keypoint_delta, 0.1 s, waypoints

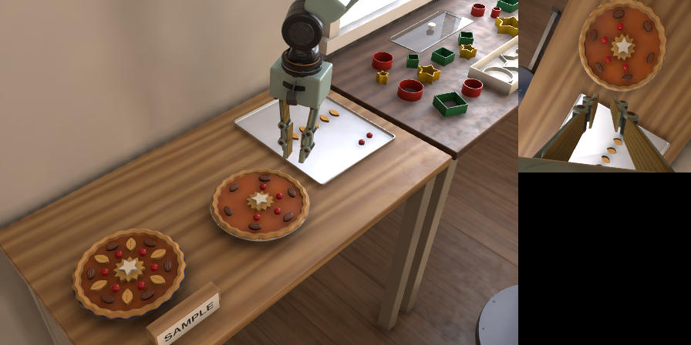R 85 892 1069, -2 100 0, -90 -1 43, 29. Camera 998, 0 67 74, 100 1 0

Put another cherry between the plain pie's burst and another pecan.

R614500587492500484516501516
